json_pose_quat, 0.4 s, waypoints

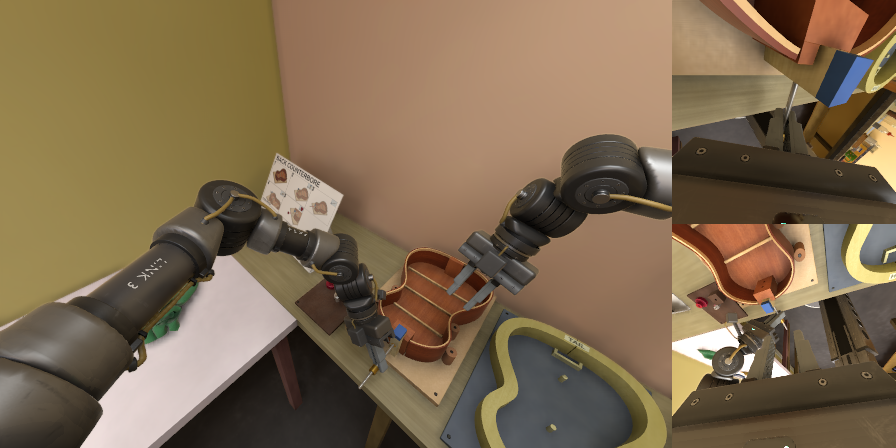R 465 -183 1122, -21 39 -90, -70 -70 -14, 28. L 405 -50 915, -46 -39 -80, -46 -66 59, 5. Base. Camera 135 13 1540, 77 12 -63, 15 -99 0
{"right": {"position": [0.465, -0.183, 1.122], "rotation": [0.148, -0.906, 0.357, 0.173], "gripper": 0.028}, "left": {"position": [0.405, -0.050, 0.915], "rotation": [0.271, 0.897, -0.308, -0.163], "gripper": 0.005}, "base": [0.000, 0.000, 0.000]}

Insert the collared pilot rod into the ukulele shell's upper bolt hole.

{"left": {"position": [0.414, -0.057, 0.915], "rotation": [0.271, 0.898, -0.307, -0.164], "gripper": 0.000}}
